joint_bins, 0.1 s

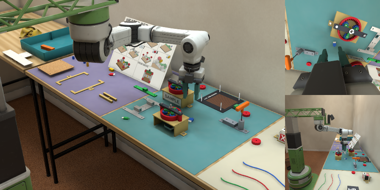R joints -35 79 90 113 -79 -95 75, 695 -152 145, 0 0 -100, -46 89 0, 37. Torso joints 455. Base. Camera -407 -1126 934, 57 67 -47, 75 -66 -3

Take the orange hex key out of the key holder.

136 128 125 119 129 127 93 103 127 128 128 128
